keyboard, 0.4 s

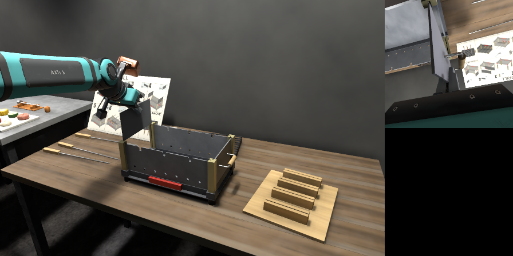R -200 315 902, 30 71 64, -90 0 43, 2. Base. Camera 546, -1 39 92, 100 2 0

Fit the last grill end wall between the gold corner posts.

> f6 x2
